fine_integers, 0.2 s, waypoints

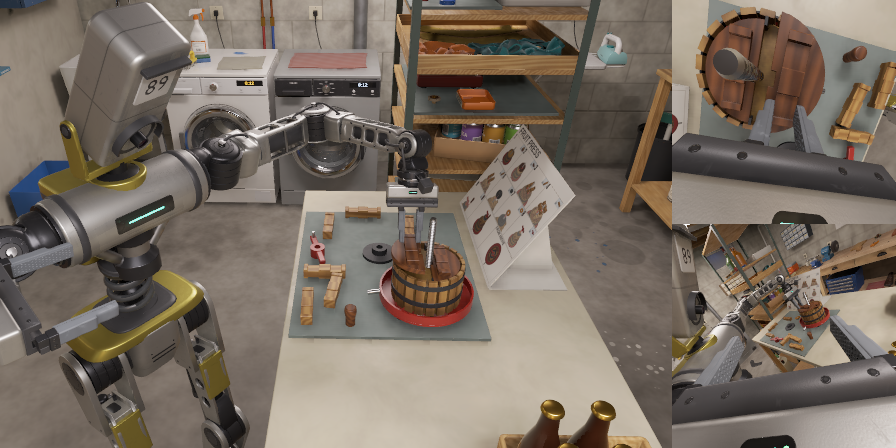R 320 -213 413, 8 99 -7, 96 -9 -25, 110. L 389 467 163, 18 -24 -95, -79 -61 0, 25. Base. Camera 915 -430 836, -54 65 -53, 77 64 0
31970,-21348,41291,-14284,-10138,-10482,11000,38869,46665,16314,26750,-13102,4058,2528,0,0,0

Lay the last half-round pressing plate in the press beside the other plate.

31964,-21354,41292,-14282,-10137,-10483,11000,39345,47050,16212,27040,-13375,4492,28,-27,1,-1
